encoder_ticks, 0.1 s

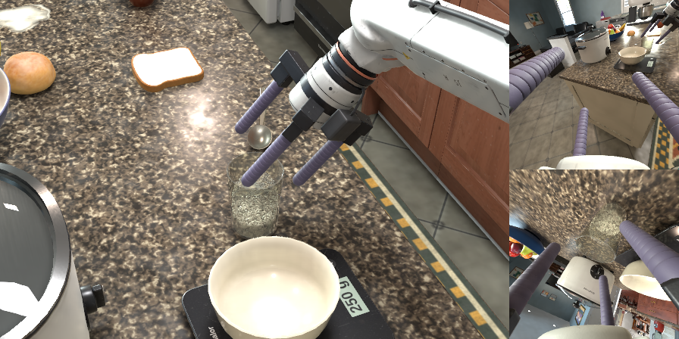R joints 109 -13 -75 105 134 -80 30, 606 -588 115, 55 -17 -82, -78 23 -58, 103. L joints 101 61 75 127 -1 12 86, 609 32 229, 57 -81 -12, -82 -57 0, 116. Torso joints 734. Camera 902 76 735, -29 -69 -66, -92 38 1
3283,1899,1191,3244,3573,1134,2395,103,3194,2741,2903,3493,2042,2183,3027,116,734

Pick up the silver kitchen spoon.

3310,1959,1178,3209,3552,1055,2335,94,3197,2738,2901,3492,2044,2185,3026,116,733
